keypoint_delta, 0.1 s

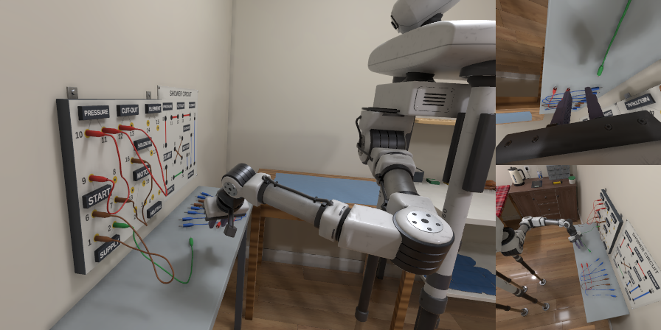R -69 360 735, -27 77 58, -91 0 -42, 26. Base. Camera 1247, 1 24 97, 100 -6 0

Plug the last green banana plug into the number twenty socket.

R448518514510500501508500506 B500500500
